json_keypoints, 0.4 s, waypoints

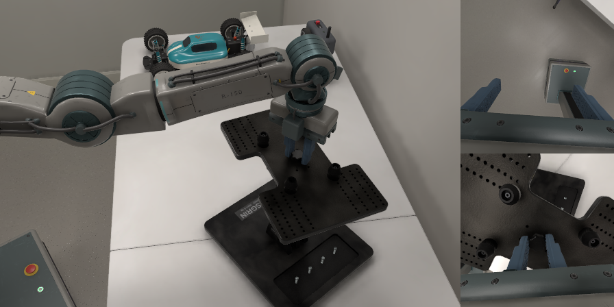R 747 -600 1051, 1 0 -100, 32 -95 0, 25. L 451 378 1186, 0 0 -100, 0 -100 0, 110. Camera 300 -1018 1691, 39 56 -73, 81 -58 -1
{"right": {"points": [746.7, -599.3, 1170.5, 740.1, -578.3, 1050.4, 754.7, -621.1, 1050.6]}, "left": {"points": [451.0, 377.7, 1306.0, 450.7, 312.8, 1185.9, 450.7, 442.8, 1186.0]}}

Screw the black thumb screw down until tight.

{"right": {"points": [746.5, -599.0, 1170.8, 754.2, -572.8, 1050.7, 740.4, -626.4, 1050.9]}, "left": {"points": [450.6, 377.5, 1306.1, 450.5, 312.6, 1186.1, 450.5, 442.6, 1186.2]}}
